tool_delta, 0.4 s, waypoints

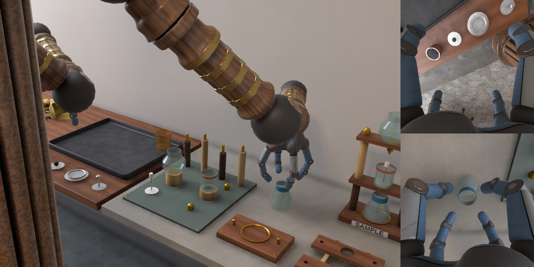R 286 719 1280, 0 100 0, -15 0 99, 80, tips 0 -50 179, 50 0 179, 0 50 179, -50 0 179. L -521 597 1458, 0 100 0, 94 0 -35, 195, tips 0 110 179, 110 0 179, 0 -110 179, -110 0 179. Base. Camera 1592, 1 41 91, 100 -2 0

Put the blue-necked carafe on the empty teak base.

R498502526500500500482t500511500i489500500m500489500r511500500 L501500500500500500500 B499500500
